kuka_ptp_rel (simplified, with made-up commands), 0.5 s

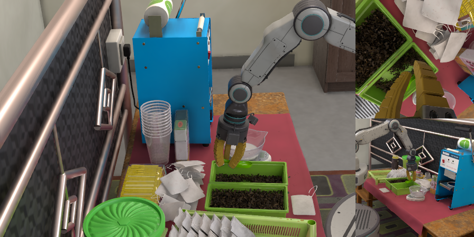R joints -27 59 86 25 -61, 531 240 96, 15 8 -99, 99 -4 15, 17. Torso joints 187. Camera -157 1509 1024, 49 -73 -47, -85 -53 -5

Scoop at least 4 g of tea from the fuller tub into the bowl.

PTP_REL {A1 -6.93, A2 -5.38, A3 17.58, A4 -30.98, A5 7.64}
GRIP(9.5)
